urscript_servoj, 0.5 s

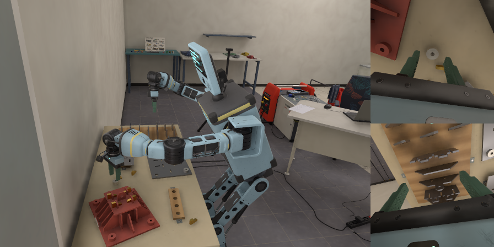R joints 115 64 -61 111 -81 115 -131, 440 -351 1071, 1 1 -100, 0 100 1, 110. L joints 113 16 -86 50 84 -90 68, 665 173 907, 1 1 -100, 57 -82 -1, 52. Torso joints 403. Base. Camera 539 1297 1677, -17 -90 -40, -98 17 5
servoj([2.0016, 1.1190, -1.0665, 1.9337, -1.4097, 2.0013, -2.2948]) # right
rq_move(0) # right
servoj([1.9754, 0.2815, -1.4935, 0.8743, 1.4681, -1.5758, 1.1950]) # left
rq_move(134) # left
set_torso([0.403])
set_base([0.000, 0.000, 0.0000])

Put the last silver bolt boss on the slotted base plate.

servoj([2.0003, 1.1196, -1.0673, 1.9343, -1.4103, 2.0003, -2.2952]) # right
servoj([1.9193, 0.2748, -1.5083, 0.8640, 1.4457, -1.5180, 1.1944]) # left
